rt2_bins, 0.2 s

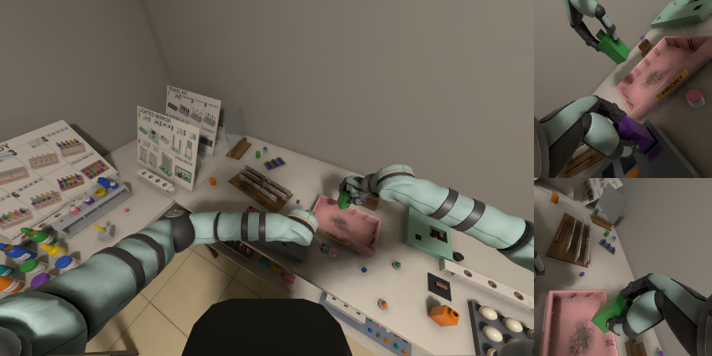R 458 -270 182, 0 0 -100, 98 18 0, 27, tips 13 18 104, 20 58 106, 6 58 105. L 383 -131 99, 1 1 -100, -90 43 0, 27, tips 12 -19 104, 20 -58 105, 6 -59 105. Base. Head 0 45. Camera 94 -2 672, 68 0 -74, 0 -100 0

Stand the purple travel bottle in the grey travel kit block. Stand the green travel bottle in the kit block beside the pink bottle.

0 128 128 128 128 128 128 216 128 128 128 128 128 128 128 128 128 128 128 123 130 129 129 216 128 128 128 128 128 128 128 128 128 128 128 128 128 128
